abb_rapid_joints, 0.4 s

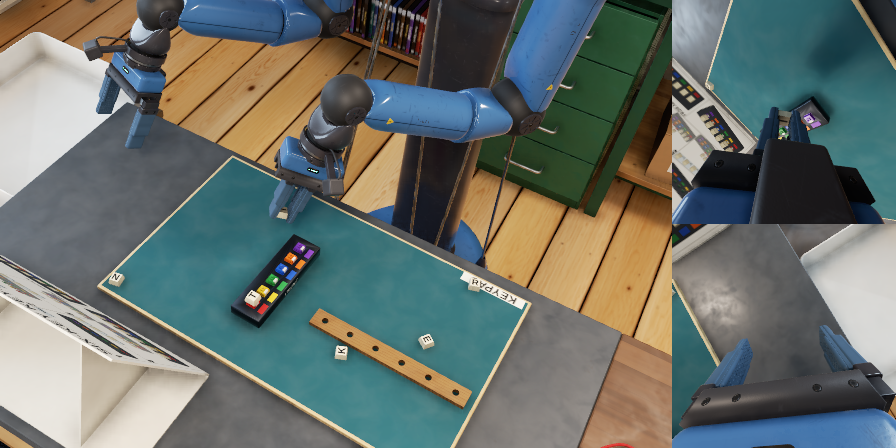R joints 30 -7 120 3 -85 170, 434 -406 96, 43 -18 -89, -34 -94 3, 94. L joints -37 3 111 0 -88 -108, 443 -59 98, 34 -25 -91, -50 77 -40, 17. Torso joints 725. Base. Camera 1120 386 1015, -58 -30 -76, -52 85 6
T_ROB_R: MoveAbsJ [30.2,-7.1,119.9,3.4,-85.3,170.0], vmax, fine, tool0;
T_ROB_R: g_MoveTo 94.0;
T_ROB_L: MoveAbsJ [-37.2,2.8,110.5,-0.3,-88.3,-108.3], vmax, fine, tool0;
T_ROB_L: g_MoveTo 17.4;
Set_torso [725.1];
Set_base [0.0,0.0,0.0];

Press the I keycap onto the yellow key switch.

T_ROB_R: MoveAbsJ [30.2,-7.1,119.8,3.4,-85.3,170.0], vmax, fine, tool0;
T_ROB_L: MoveAbsJ [-33.9,5.2,107.5,-0.2,-87.3,-69.0], vmax, fine, tool0;
T_ROB_L: g_MoveTo 0.3;
Set_base [0.0,-0.1,0.0];
